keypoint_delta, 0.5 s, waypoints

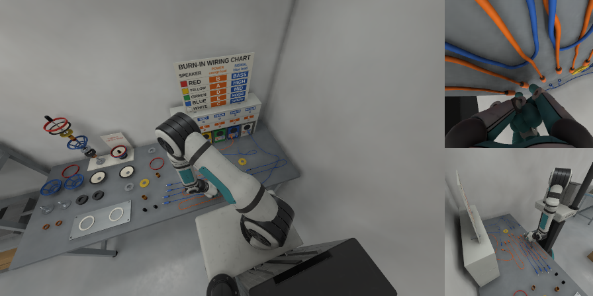R -3 908 356, 60 77 19, 74 -63 23, 46, tips 0 36 66, -13 14 87, 17 23 146, -17 23 147, 16 4 80. Base. Camera 918, 0 80 61, 100 0 0

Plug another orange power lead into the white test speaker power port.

R500508500502498501495504499t500496527i519484437m498497500r502497500l480501439 B500500500
